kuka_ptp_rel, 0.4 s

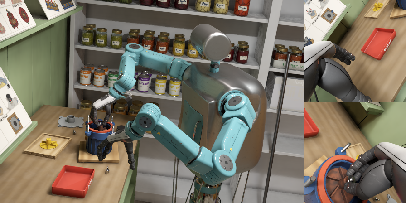R joints 106 49 -107 124 53 -74 88, 484 -190 1016, 0 0 -100, 100 -9 0, 12, tips 16 32 123, 24 58 125, 7 59 125. L joints 60 48 -26 95 77 -90 -15, 529 291 1090, 0 0 -100, -71 71 0, 96, tips 15 12 123, 21 -106 124, 4 -106 125. Torso joints 336. Base. Camera 861 1459 1760, -33 -88 -35, -94 31 9

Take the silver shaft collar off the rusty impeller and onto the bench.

R: PTP_REL {A1 3.54, A2 0.27, A3 0.11, A4 0.37, A5 3.63, A6 -0.58, A7 -1.14}
R: GRIP(0.0)
